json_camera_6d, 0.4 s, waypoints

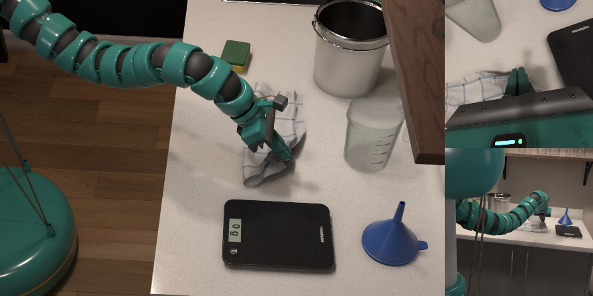R 134 10 1573, 61 63 49, -13 69 -71, 2. Camera 2078, 4 -72 -70
{"arm": {"position": [0.134, 0.010, 1.573], "rotation": [0.784, -0.367, -0.501, -0.135, 0.687, -0.714], "gripper": 0.002}}

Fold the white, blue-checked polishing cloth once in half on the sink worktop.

{"arm": {"position": [0.127, -0.029, 1.555], "rotation": [0.784, -0.367, -0.501, -0.135, 0.687, -0.714], "gripper": 0.003}}
